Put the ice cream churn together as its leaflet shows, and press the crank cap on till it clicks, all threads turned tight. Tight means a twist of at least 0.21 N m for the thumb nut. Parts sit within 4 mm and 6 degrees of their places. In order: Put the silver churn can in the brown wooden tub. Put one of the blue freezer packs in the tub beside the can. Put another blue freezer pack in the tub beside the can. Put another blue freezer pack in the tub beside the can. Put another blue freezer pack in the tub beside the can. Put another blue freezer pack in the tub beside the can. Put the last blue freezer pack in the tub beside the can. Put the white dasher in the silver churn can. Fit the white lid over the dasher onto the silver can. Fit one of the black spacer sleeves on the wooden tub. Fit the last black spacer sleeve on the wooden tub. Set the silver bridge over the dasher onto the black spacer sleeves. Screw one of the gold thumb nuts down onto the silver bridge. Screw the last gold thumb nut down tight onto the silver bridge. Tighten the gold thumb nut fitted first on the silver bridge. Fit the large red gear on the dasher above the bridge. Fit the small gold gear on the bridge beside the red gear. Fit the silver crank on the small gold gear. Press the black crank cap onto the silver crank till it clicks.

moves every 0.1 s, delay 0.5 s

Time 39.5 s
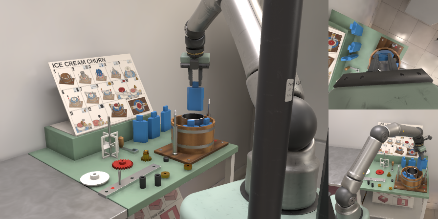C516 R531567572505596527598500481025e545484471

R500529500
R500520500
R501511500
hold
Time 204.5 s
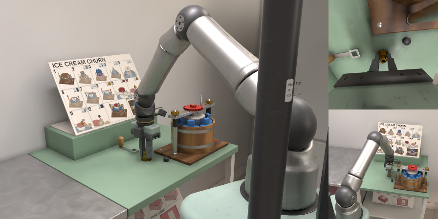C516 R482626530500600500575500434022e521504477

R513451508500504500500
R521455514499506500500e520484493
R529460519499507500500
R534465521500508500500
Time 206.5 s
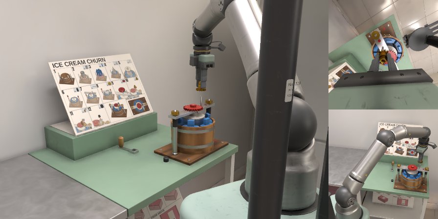C516 R536568566500600499545499411022e550490478

R499512500
R500509500
R500512500
R500516500
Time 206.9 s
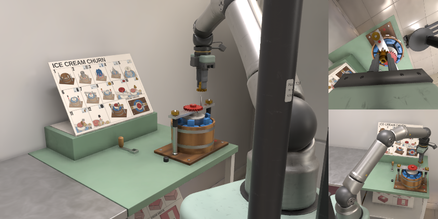C516 R536569566500600500545500411022e550491479

R500517500
R500516499
R500513499
R500509500
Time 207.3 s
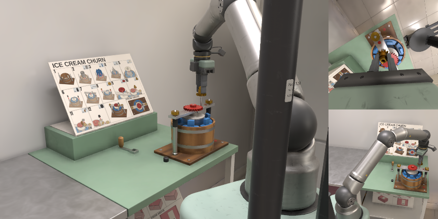C516 R536573566500600500545500411022e550492479

R500507500
R500506500
hold
hold
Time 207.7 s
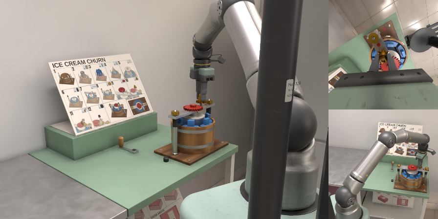C516 R536581566500600500545500411022e549494481

hold
R500500500500501500510
hold
hold
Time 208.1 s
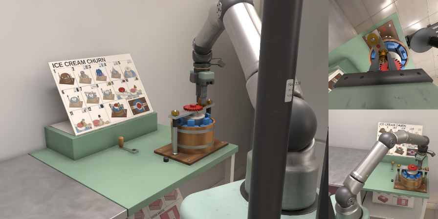C516 R536584566500600500545500411022e549495482

hold
hold
hold
R500493500
R500481500e505494496
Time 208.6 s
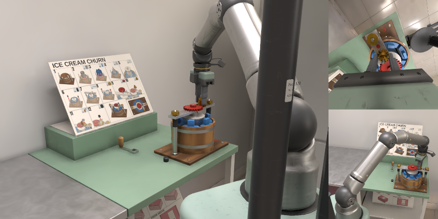C516 R536584566500600500544500410032e549495482

R491472498500496500500
R477471494500490500500
R461479490500481500500
R452494487500473500500
R450506487500468500503
R450513487500464500500
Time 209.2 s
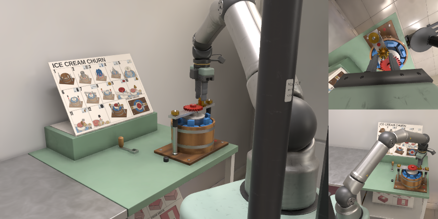C516 R536578566500600500545500411032e550493481

R454518488500462500500
R457521489500461500500
R459523489500461500504
R460525490500461500500
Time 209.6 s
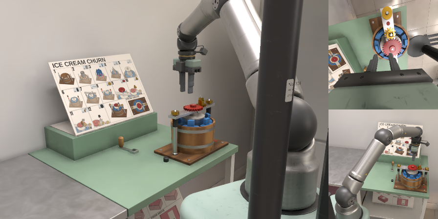C516 R515572560500600500576500435035e544491477

R462528491500462500503
R464531491500462500500
R465535491500462501503
R467540491500463501500
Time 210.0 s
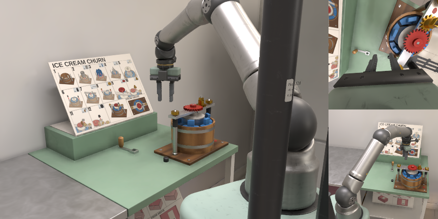C516 R498580555500600500598500482039e539494478

R472545492500467500500
R477548494500473500500
R485543497501482500500e492528511
R492534498501492500500
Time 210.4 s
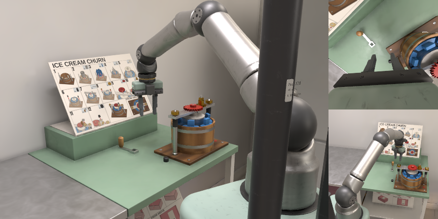C516 R481593550500600500591500541045e532501481

R497521499500498501500
R499509499
hold
hold
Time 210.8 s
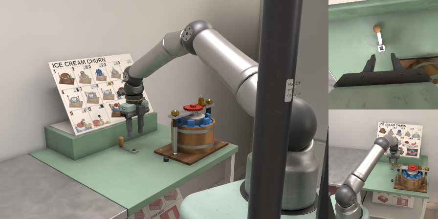C516 R469615547501600500562500579045e525517487

hold
R500509500
R500518500
R500519501500499500500
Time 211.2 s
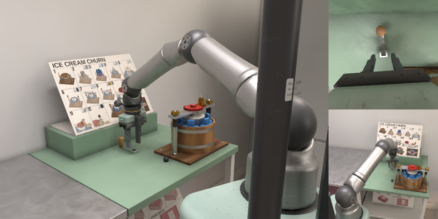C516 R469621546500600500560500580045e524521488

R500514501
R500508500
hold
hold
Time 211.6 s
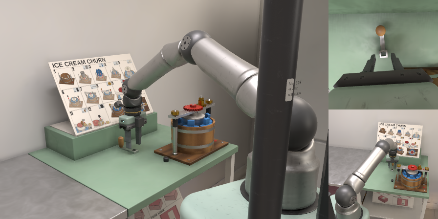C516 R469623546500600500560500580045e524521489

R501500500500500500468
hold
hold
hold
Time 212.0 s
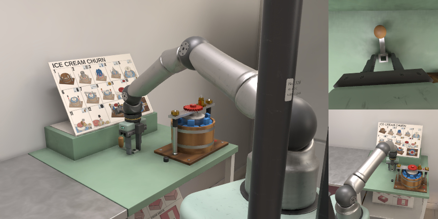C516 R468629546500600500559500580045e523525490

hold
hold
R500488500
R500475500500502500500
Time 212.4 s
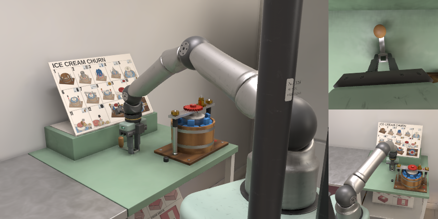C516 R469629546500600500559500580026e523525490

R503463501500509500500
R507456502500517500500
R512456503500526499500
R516462504500533500500
R518468504500536500500
R519471505499536500500
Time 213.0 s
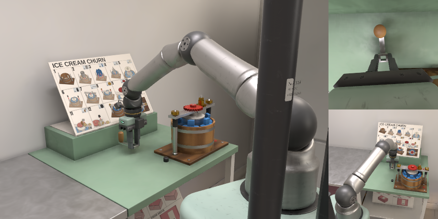C516 R469619547500600500564500577026e525519488

R519475505499536500500
R520477506500536500500
R521478505500536500500
R521480505500536500500
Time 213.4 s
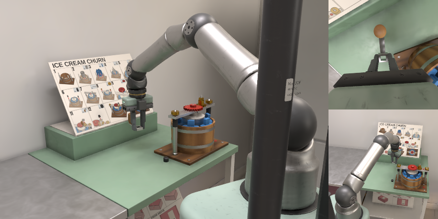C516 R475603548500600501589500545026e527510484

R521482506500536500500
R521483506500537499500
R522484506500537499500e506492496
R522484506500536500500
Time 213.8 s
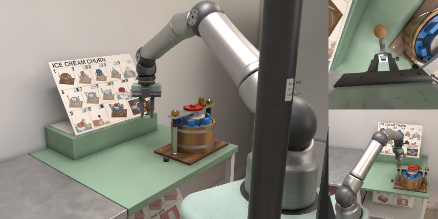C516 R483592551500600500600500491026e530502481

R524485506500536500500
R523485506500537500500
R524486506500536500500
R526487507500536500500
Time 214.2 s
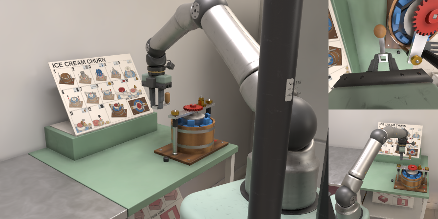C516 R494583554500600500574500433026e532495477

R527487507500536500500
R529487508500536499500
R532487509500537499500
R535488509500536500500
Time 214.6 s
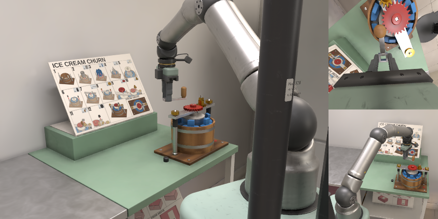C516 R505576557500600500527500404026e535492475

R540490510500533500500
R541494511500529500500
R532502509500517500500
R521508505
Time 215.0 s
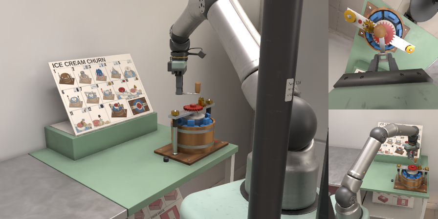C516 R518571561500600500471500404026e537491475

R509507502
hold
R500500500
hold
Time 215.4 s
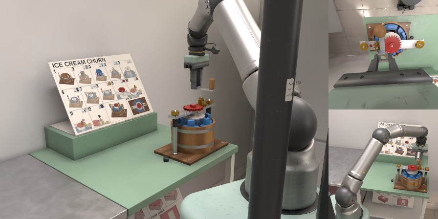C516 R533568565500600500436500423026e541491476

R500501500
R500508499
R500515499500500499500
R500515499
R500512499
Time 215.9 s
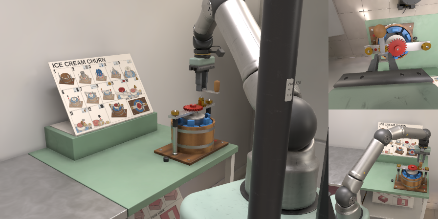C516 R536570566500600500435500424026e542492478

R500510500
R500508500
R500507500
R500506500
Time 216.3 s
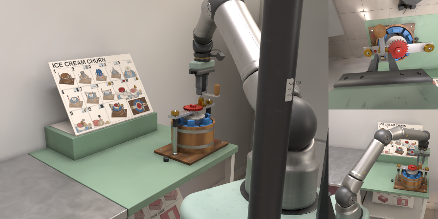C516 R536574566501600500435500424026e542493478

hold
hold
hold
R500500500500500500510
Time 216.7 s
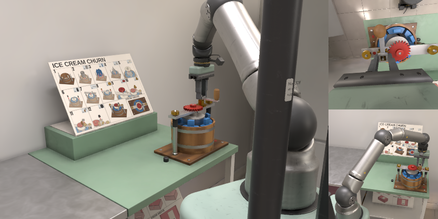C516 R536579566501600500435500424026e541494479

R500500500500500500508
hold
hold
hold
hold
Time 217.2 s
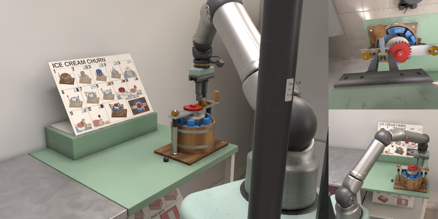C516 R536580566501600500435500424026e541494479

R500493500
R500482500
R493475493501495499500
R481475480502486497500
R471482470502477494500
R468493466502470492500e490475469
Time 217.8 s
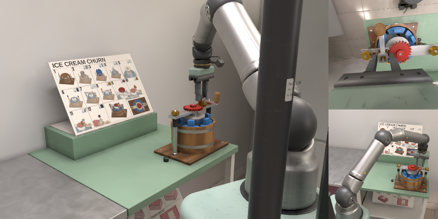C516 R536580566501600500435500424034e541494479

R469501467502465491503
R470504468501464489500
R470507469500464488500
R470509470498464488500
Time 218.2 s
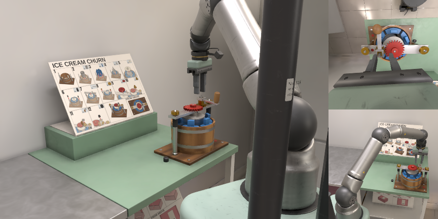C516 R531569560504600503447504415034e538485470

R470513468497466488500
R469519467497468487500
R473528472497475490500
R482539481498486494500
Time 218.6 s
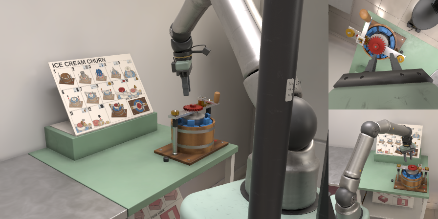C516 R519570546514599509491511401037e535479460

R492549491499495497500
R497553497
R499554499
R500553500500500501500
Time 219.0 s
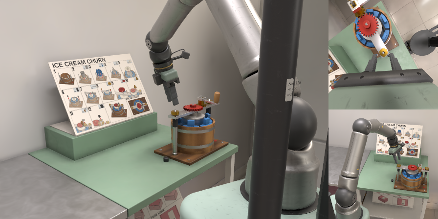C516 R504577530527595518549503413037e527477452

R500546500e488524517
R500535500e492519513
R500521500
R500508500
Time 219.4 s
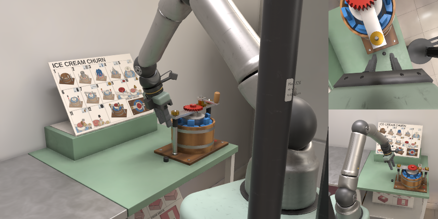C516 R501596527529594519556500417037e520483456

hold
hold
hold
R500510500
